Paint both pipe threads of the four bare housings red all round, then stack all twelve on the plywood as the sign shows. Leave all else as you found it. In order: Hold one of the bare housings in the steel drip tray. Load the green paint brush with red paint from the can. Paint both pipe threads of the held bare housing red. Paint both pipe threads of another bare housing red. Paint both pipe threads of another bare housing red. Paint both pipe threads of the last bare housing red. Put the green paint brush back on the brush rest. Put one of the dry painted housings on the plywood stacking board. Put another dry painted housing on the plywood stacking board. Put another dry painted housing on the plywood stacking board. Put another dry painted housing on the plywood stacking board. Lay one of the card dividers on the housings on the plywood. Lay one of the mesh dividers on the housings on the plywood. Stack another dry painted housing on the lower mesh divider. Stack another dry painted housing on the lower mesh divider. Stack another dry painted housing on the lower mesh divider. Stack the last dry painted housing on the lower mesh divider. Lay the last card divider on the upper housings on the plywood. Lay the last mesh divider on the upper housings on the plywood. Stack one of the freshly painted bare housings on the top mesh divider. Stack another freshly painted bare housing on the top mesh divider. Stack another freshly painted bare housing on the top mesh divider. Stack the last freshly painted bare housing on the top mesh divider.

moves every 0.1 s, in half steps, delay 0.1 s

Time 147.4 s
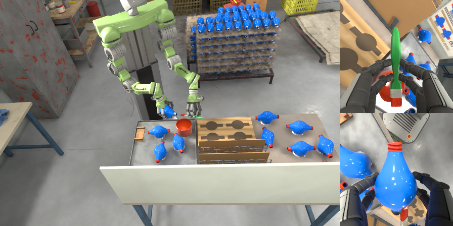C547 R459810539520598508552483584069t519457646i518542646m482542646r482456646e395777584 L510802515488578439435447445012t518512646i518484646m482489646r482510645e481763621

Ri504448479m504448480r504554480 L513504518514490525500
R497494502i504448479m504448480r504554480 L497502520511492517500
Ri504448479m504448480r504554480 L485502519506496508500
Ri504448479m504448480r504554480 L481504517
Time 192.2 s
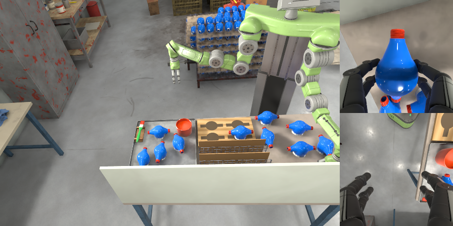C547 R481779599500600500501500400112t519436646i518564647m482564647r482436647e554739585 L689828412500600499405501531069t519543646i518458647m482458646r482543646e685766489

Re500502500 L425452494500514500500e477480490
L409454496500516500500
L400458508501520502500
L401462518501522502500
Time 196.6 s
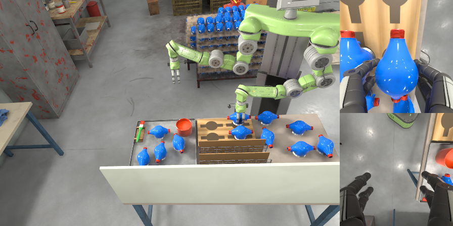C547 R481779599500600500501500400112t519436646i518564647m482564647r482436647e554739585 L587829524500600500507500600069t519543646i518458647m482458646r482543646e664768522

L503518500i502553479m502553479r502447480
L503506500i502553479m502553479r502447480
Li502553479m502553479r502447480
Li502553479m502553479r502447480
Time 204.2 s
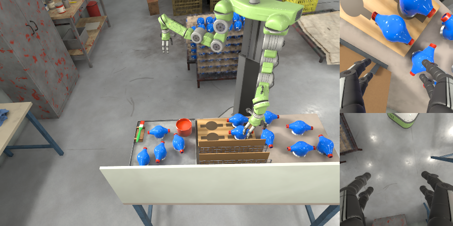C547 R465779702500600500473500404112t519436646i518564647m482564647r482436647e531739669 L604806473500600501590500544112t519564646i518436647m482436647r482564646e629764542

L602500455499516498500
L604502461499518498500
L606502465500516500500
L607500469499516498500
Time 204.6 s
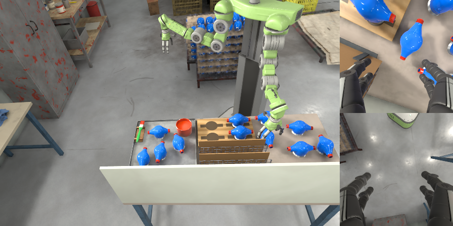C547 R465779702500600500473500404112t519436646i518564647m482564647r482436647e531739669 L628807463499600501595500532112t519564646i518436647m482436647r482564646e635765536

L609502475499516498500
L608504481499516498500
L609504482499516498500
L610504487499516498500
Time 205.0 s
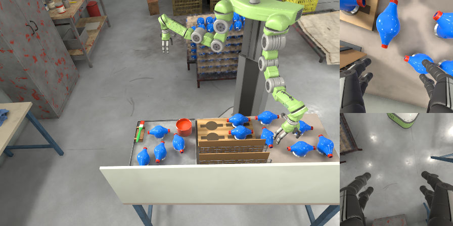C547 R465779702500600500473500404112t519436646i518564647m482564647r482436647e531739669 L648807459500600501598500522112t519564646i518436647m482436647r482564646e643765532

L611506491499514498500
L609508495499514498500
L610508497499514498500
L611510501499514498500
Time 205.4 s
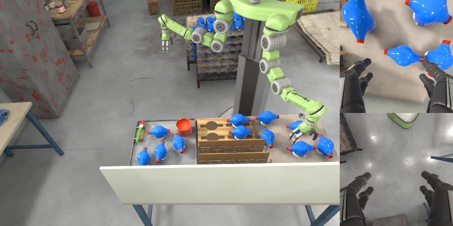C547 R465779702500600500473500404112t519436646i518564647m482564647r482436647e531739669 L671809457500600501599500511112t519564646i518436647m482436647r482564646e652765528

L611512504499516498500
L609516505499516498500
L606518507499516498500
L597522509499514498500
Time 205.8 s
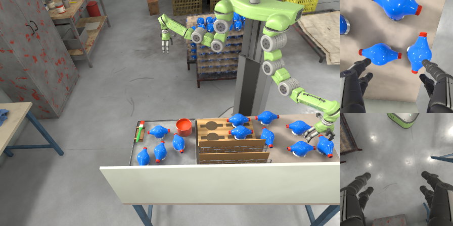C547 R465779702500600500473500404112t519436646i518564647m482564647r482436647e531739669 L697812457500600501600500498112t519564646i518436647m482436647r482564646e663764524

L584526509499512498500
L559528508
L534526505
L512516503499502498500
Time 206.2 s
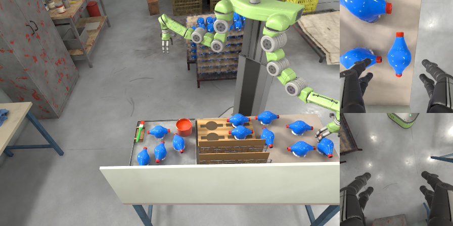C547 R465779702500600500473500404112t519436646i518564647m482564647r482436647e531739669 L710818459500600501600500493112t519564646i518436647m482436647r482564646e670764523

hold
L498500501
hold
hold
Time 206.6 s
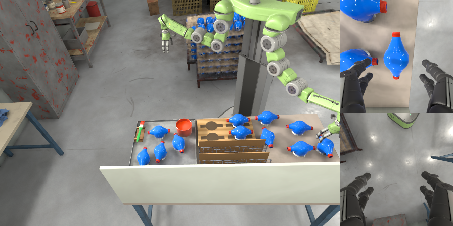C547 R465779702500600500473500404112t519436646i518564647m482564647r482436647e531739669 L710819459500600500600500492112t519564646i518436647m482436647r482564646e670764523

L501500502
hold
hold
hold
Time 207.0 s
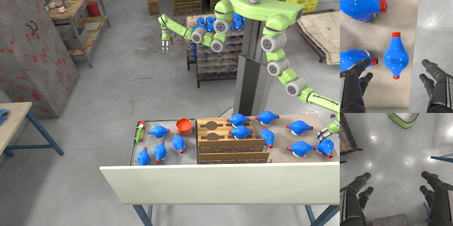C547 R465779702500600500473500404112t519436646i518564647m482564647r482436647e531739669 L710819459500600500600500492112t519564646i518436647m482436647r482564646e670764524

L500498503
hold
hold
hold
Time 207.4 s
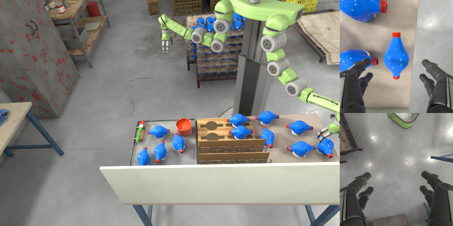C547 R465779702500600500473500404112t519436646i518564647m482564647r482436647e531739669 L710819459500600500600500492112t519564646i518436647m482436647r482564646e669764524

L500512503500498500500t499491500i500505499m500504499r500494500
L501526504t499486500i500510499m500510499r500488500
L502544506500498500500t500487500i500511500m500511500r500488500
L502556506500496500500i500513500m500512500r500488500
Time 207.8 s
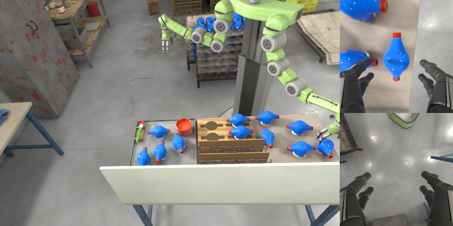C547 R465779702500600500473500404112t519436646i518564647m482564647r482436647e531739669 L710823459500600500600500493094t518554647i518443646m482443646r482556647e669766524

L501564504i500513500m500513500r500488500
L500560503t500498500i500512500m500512500r500488500
L501548502t500496500i500505500m500505500r500495500
L500532503t500493500i500501500m500505500r500499500
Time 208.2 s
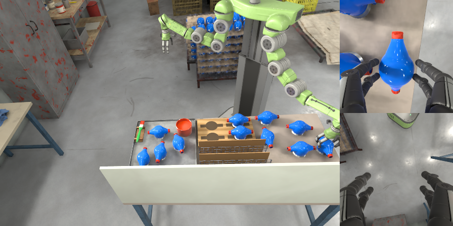C547 R465779702500600500473500404112t519436646i518564647m482564647r482436647e531739669 L710836460500600501600500495076t519548646i518456646m482456646r482545646e669768524

L500518503t500491500i500501500m500501500r500499500
Lt500497500i500511499m500510499r500489499
Lt500483498i500533494m500532494r500467494
Lt500469493i500550483m500550483r500449484
